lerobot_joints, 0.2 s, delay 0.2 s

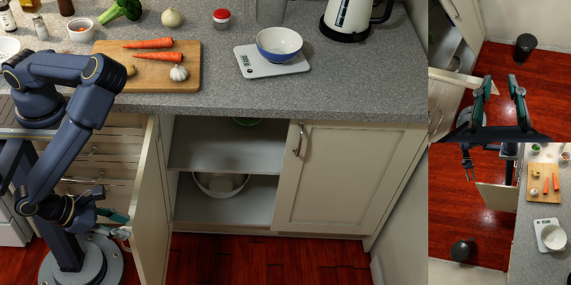R joints 28 65 -57 122 -78 -93 20, 370 -291 390, 71 18 -68, 24 -97 0, 33. Camera 608 -814 1278, -3 67 -74, 100 5 0
{"j1.pos": 27.9, "j2.pos": 64.6, "j3.pos": -56.6, "j4.pos": 121.7, "j5.pos": -78.3, "j6.pos": -93.3, "j7.pos": 20.3, "grip.pos": 35}

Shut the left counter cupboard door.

{"j1.pos": 33.4, "j2.pos": 70.9, "j3.pos": -55.7, "j4.pos": 128.4, "j5.pos": -78.3, "j6.pos": -92.3, "j7.pos": 7.7, "grip.pos": 35}
